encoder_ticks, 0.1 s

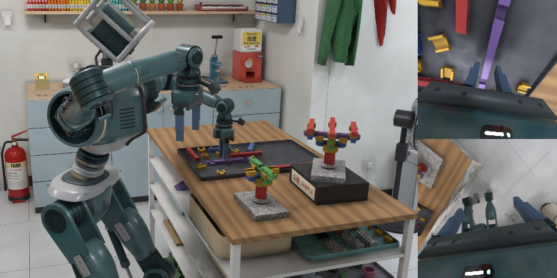R joints 128 45 -99 110 -59 98 -115, 378 -175 1143, 0 0 -100, 0 -100 0, 110. L joints 100 105 -118 113 80 -74 47, 276 504 847, 0 0 -100, 61 -79 0, 33. Torso joints 385. Base. Camera 885 -1493 1551, -31 91 -29, 95 33 2
3502,2562,918,3298,1375,3161,735,110,3187,3242,705,3329,2963,1203,2583,33,385,0,0,2048

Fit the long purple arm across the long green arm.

3502,2562,918,3298,1376,3161,736,110,3179,3233,694,3325,2956,1219,2586,33,385,0,0,2048
